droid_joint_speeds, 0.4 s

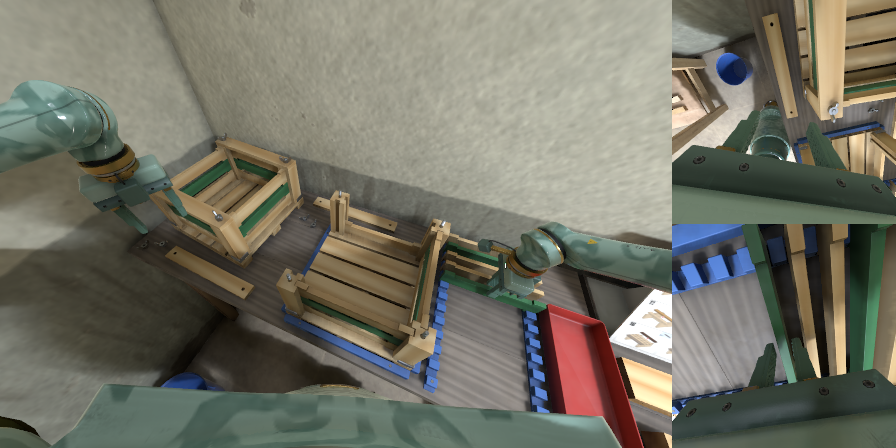R joints 76 67 -108 96 -121 67 -54, 396 -407 854, 0 0 -100, 94 -35 0, 23. L joints 93 74 -87 111 127 -112 -65, 409 382 1082, 0 0 -100, 66 -75 0, 66. Torso joints 401. Base. Camera 122 4 1433, 64 3 -77, 5 -100 0

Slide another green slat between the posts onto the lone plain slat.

[-0.11, -0.08, 0.00, -0.12, 0.02, -0.12, 0.03, 0.79, 0.00, 0.00, 0.00, 0.00, 0.00, 0.00, 0.00, 0.40, 0.000, 0.000, 0.000, 0.000]
